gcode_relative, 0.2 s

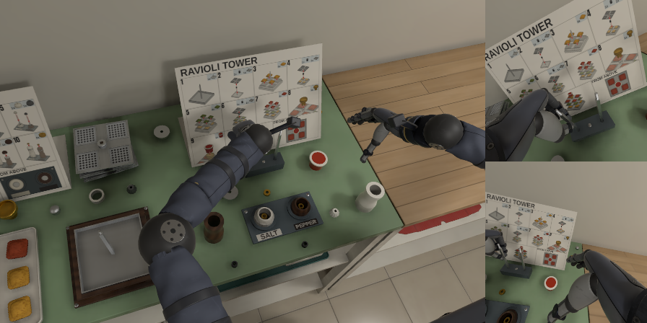R 561 -261 222, 11 41 -91, 97 -26 0, 96, tips 15 -12 123, 21 106 124, 4 106 125, -13 107 122, -28 104 102. L 677 -33 117, -5 -22 -97, -100 -4 6, 0, tips 15 -36 124, 17 -53 126, 6 -43 72, -10 -40 63, -21 -39 57. Base. Camera 158 266 1015, 46 -24 -85, -35 -93 7

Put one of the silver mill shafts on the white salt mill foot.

T2 G91 G1 X0.4 Y-0.3 Z18.4
T2 M100 (thumb) 0.2 -1.2 0.2
T2 M100 (middle) 0.0 -0.1 -2.8
T2 M100 (ring) 0.1 0.1 -2.7
T2 M100 (little) 0.0 -0.5 -1.3
